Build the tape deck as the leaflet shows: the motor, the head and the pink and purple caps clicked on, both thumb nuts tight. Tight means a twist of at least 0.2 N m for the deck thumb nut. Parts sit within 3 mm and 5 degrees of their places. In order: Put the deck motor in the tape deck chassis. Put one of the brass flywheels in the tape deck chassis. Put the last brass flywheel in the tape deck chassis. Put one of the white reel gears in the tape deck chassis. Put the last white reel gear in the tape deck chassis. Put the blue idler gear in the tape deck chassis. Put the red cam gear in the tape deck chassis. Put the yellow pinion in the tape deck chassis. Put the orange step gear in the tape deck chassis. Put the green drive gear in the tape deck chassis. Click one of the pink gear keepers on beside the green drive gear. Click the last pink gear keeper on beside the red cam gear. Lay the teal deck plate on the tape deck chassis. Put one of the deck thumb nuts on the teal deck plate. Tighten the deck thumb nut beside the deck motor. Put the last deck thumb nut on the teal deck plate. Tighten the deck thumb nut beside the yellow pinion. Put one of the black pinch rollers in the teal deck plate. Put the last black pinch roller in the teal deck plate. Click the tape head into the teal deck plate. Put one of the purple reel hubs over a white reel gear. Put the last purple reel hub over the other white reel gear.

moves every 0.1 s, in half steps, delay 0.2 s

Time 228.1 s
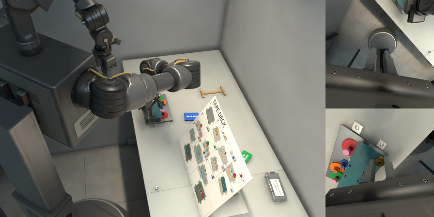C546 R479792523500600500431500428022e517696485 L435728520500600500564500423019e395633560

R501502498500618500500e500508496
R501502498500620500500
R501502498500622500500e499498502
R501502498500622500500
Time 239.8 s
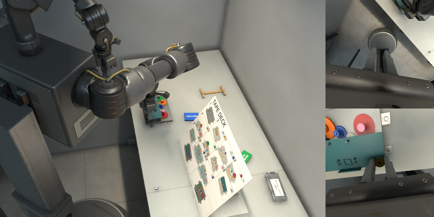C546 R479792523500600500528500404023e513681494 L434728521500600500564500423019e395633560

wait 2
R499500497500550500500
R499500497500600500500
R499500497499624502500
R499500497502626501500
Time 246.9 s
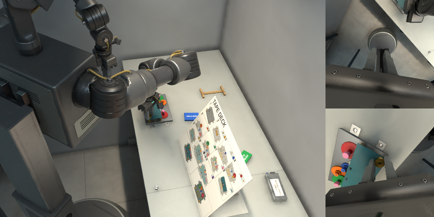C546 R479793522500600500425500434023e516689489 L435728521500600500564500423019e395633560

R499498497500622500500
R501500498500624500500
R501500498500624500500
R501500498500626500500
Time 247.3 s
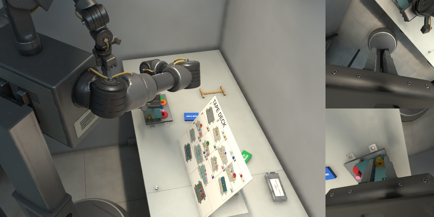C546 R479793522500600500400500507023e517694486 L435728521500600500564500423019e395633560

R501500498500624500500e502512492
R501500498502624501500e502502496
R501500498502624501500e501502498
R502500496500626500500e501502498
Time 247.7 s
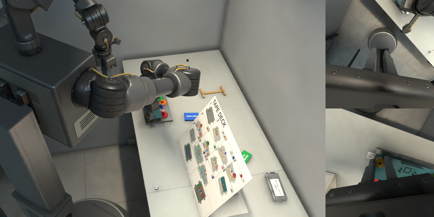C546 R478793523500600500443500582023e517699483 L434728521500600500564500423019e395633560

R502500496500626500500e501496503
R502500496500622500500e504498497
R502500496500624500500e500500500
R502500496500626500500e501502498
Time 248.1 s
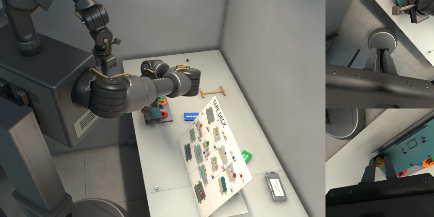C546 R478793523500600500539500592023e517699483 L434728521500600500564500423019e395633560

R502500496500624500500e500498500
R503500495500624500500e501502498
R501500494500622500500e501496503
R501500494499616502500
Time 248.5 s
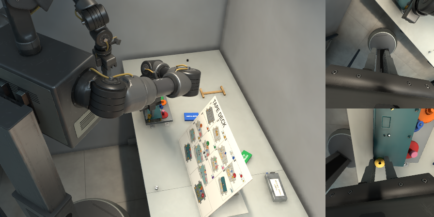C546 R478793523500600501593500536023e517700483 L434728521500600500564500423019e395633560

R500500496499574502500
R500500496497528501510
hold
hold
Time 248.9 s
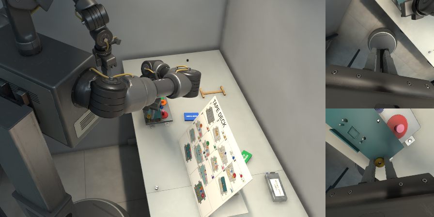C546 R479793523500600501592500461023e517701482 L435728521500600500564500423019e395633560

hold
R499498502500490500500
R500500500500450500500e501484507
R498500499500404500500
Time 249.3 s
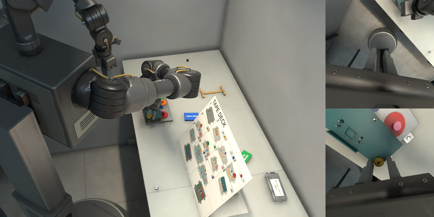C546 R479793522500600500592500460033e517701482 L435728520500600500564500423019e395633560

R498500499500380500500
R500498500500378500500e501470516
R500498500500378500500
R500500500500376500500
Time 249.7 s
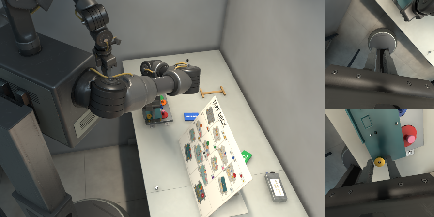C546 R479793522500600500596500527033e517695485 L435728520500600500564500423019e395633560

R500500500500376500500e496470518
R500500500500376500500
R500498500500374500500
R498500499500376500500e490468520
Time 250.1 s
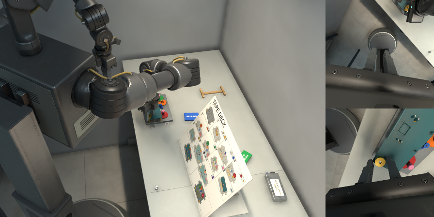C546 R479793522500600500539500592033e516689489 L435728520500600500564500423019e395633560

R500500500500376500500
R500498500500378500500e495480511
R500498500500376500500e497490505
R500500500500376500500e499498502
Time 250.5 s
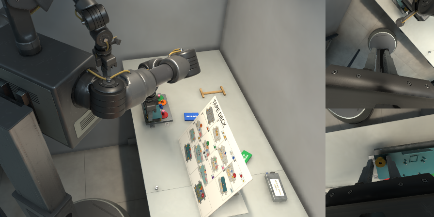C546 R479793522500600500452500588033e515684492 L434728520500600500564500423019e395633560

R500500500500376500500e500500500
R500500500500376500500e500500500
R500500500501374498500e501502498
R500500500501374498500e500500500
